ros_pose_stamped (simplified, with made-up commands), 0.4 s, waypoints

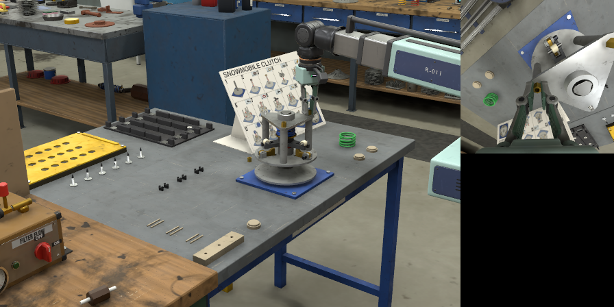R 641 -65 215, 0 -1 -100, 54 84 0, 12. Base. Camera -334 1516 795, 59 -72 -36, -78 -62 -2
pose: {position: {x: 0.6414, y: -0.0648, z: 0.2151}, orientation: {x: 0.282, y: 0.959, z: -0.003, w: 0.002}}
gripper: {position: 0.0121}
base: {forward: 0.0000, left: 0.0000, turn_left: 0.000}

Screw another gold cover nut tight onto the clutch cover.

pose: {position: {x: 0.6402, y: -0.0640, z: 0.2150}, orientation: {x: 0.756, y: 0.655, z: 0.001, w: -0.001}}
gripper: {position: 0.0003}
base: {forward: 0.0000, left: 0.0002, turn_left: 0.000}
